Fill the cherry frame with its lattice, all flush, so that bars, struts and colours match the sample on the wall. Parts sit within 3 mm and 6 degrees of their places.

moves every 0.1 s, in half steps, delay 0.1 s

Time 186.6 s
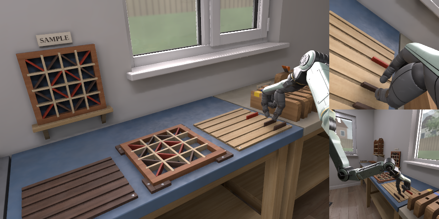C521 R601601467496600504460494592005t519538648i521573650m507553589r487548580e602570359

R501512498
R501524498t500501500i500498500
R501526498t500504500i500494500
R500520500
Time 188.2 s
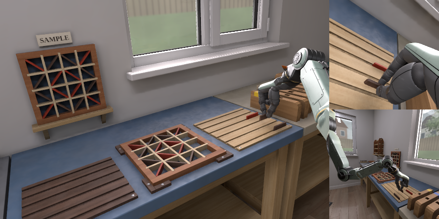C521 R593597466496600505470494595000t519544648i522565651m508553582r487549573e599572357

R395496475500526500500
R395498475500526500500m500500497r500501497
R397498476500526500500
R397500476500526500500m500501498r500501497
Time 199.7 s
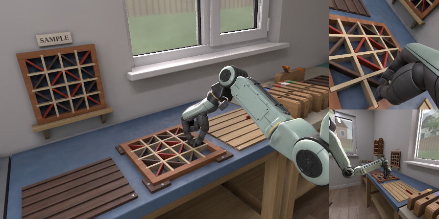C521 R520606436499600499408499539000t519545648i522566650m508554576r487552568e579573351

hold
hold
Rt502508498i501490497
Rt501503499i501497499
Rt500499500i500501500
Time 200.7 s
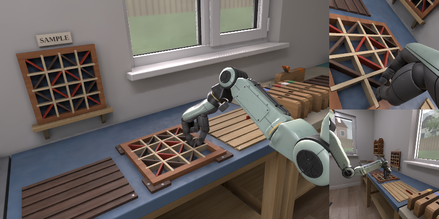C521 R520607436498600499408499539000t519542648i522568650m508554576r487552568e579573351

R500492500m500500501r500499501
R500486500i500504499m500498504r500498505
R500476500i500502500m500499509r500499506
R504468502500502500500i500502500m500499505r500499506
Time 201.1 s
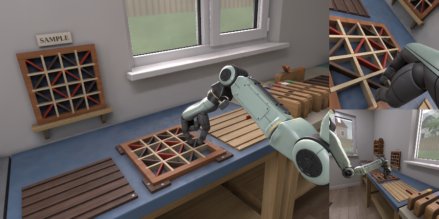C521 R520605436498600499408499539004t519539648i521572650m508552579r487550571e579573351

R520470515500508500500m500500503r500499506
R540478530500516500500t501499501m500500503r500498505
R559482545501522503500r500499504
R574486555501524503500
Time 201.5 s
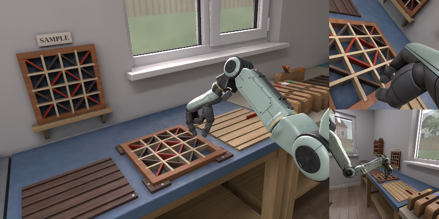C521 R526599440498600500412498547005t519539649i521574650m508552585r487549578e580573353

R581490560502524501500m499500503
R583492561502526501500
R581494560502526501500m500500503
R581498560502524501500
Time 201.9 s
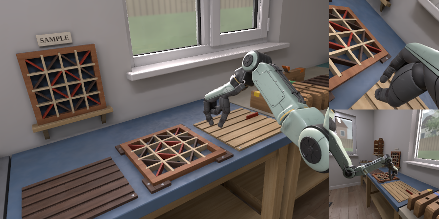C521 R544597454496600501423496564005t520538649i521574650m508552588r487549579e585571357

R581498560502524501500
R579498559502526501500
R579500559502526501500
R581502560503524499500
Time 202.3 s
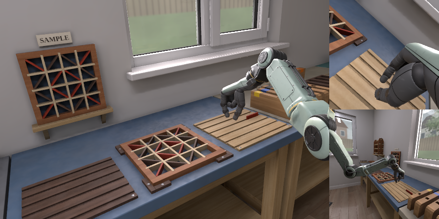C521 R562596467495600502437495577005t520538649i521574650m508552590r487549579e590569363

R581504560503526499500
R579506559504526502500
R573510553504524502500
R563512546502520501500
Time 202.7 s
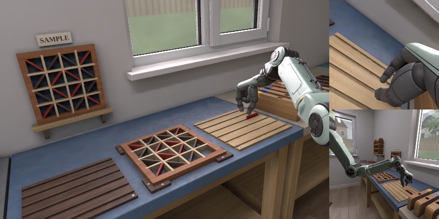C521 R581598480494600505452493588005t520538649i521574650m508552590r487549579e595565370

R544512534503514499500
R526512520
R509508508501502498500
hold
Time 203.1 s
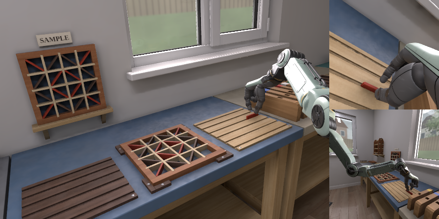C521 R590600487495600505460493592005t520538649i521574650m508552590r487549579e599562374

hold
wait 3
R498500499
hold
hold
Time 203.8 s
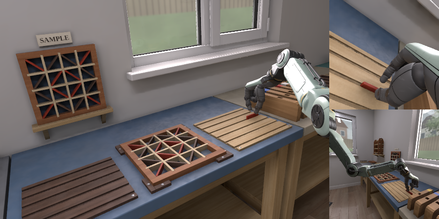C521 R589601487495600506460493592005t520538649i521574650m508552590r487549579e599562374

hold
R500512500
R500524500498502499500t500503500i500498500
R499526497t500506500i500495500
R498518499t500506500
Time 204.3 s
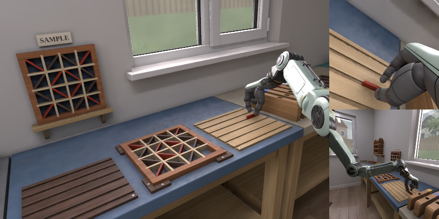C521 R589603487495600505461494592005t520539649i521573650m508552590r487549579e599562374

R500510500t500506500i501495500
Rt500506500i501495500
Rt500506499i501495500
R500500500t500504498i500496498
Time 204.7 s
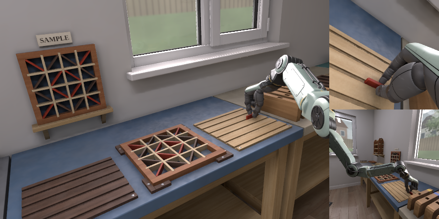C521 R589606487495600505461494592000t520545649i522568651m508552590r487549579e598562373

R500492500t500508497i501492497m500500497r500500498
R500482500t501513495i502487495m500499496r500500496
R500468500
R497460497m500500496r500500497
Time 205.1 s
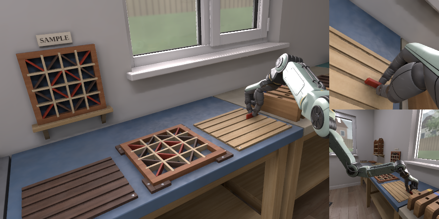C521 R589604487495600505461494592000t519546649i522567650m508552587r487549577e598562374

R484468482498508499500m500500496r500500497
R465482464498518499500m500500496r500500497
R446490442500524500500m500500496r500501497
R433492426500524500500m500500496r500501497
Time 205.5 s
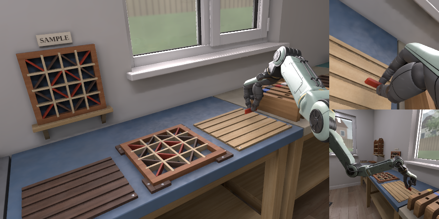C521 R586597483496600505468494594000t519546648i522567650m508552582r487549573e596565370

R427494421500526500500
R427498421498526499500m500501497r500501497
R427502421498526499500
R426502423498526499500
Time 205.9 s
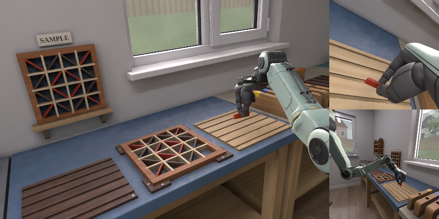C521 R570596466497600506487494599000t519546648i522567650m508552578r487550570e588573354

R427502421498526499500t502512496m500501498r500501498
R429504422498526499500
R428506424497526501500
R428506424497526501500
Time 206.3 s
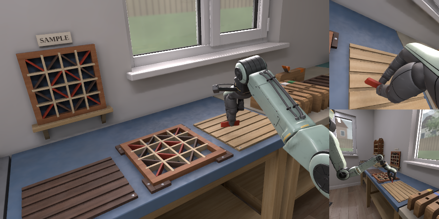C521 R554596449499600506507494600000t520546648i522567650m508554576r487551567e583577341

R426508423500526500500
R426510423498526499500
R433510428497524501500
R441514438497520501500
